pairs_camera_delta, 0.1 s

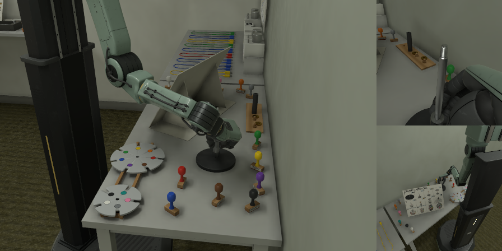R 96 61 1263, -22 55 81, 90 -20 38, 14, tips 19 40 148, 31 72 149, 8 74 149, -13 49 71. Base. Camera 728, 0 -88 -47

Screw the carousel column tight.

position x=-1 y=+0 z=+2 rotation rx=+0.1 ry=+18.6 rz=+10.0 grip=-13 thumb thumb_x=+2 thumb_y=+14 thumb_z=-4 index index_x=-1 index_y=-7 index_z=-2 middle middle_x=+0 middle_y=-7 middle_z=-3 ring ring_x=+0 ring_y=+1 ring_z=-2
